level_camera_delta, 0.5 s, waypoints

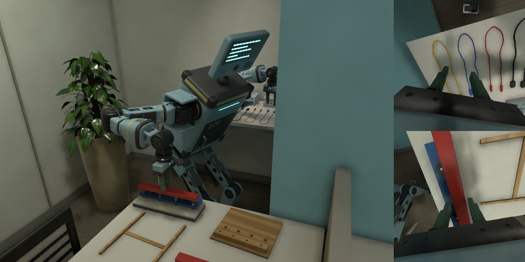R -161 685 1077, -1 100 0, -41 -1 -91, 40. L 471 616 1929, 0 100 1, -61 -1 79, 50. Base. Camera 1547, -2 38 92, 100 5 0

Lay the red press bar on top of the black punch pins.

R500436500500501499500 L500500500500501499500 B500500500
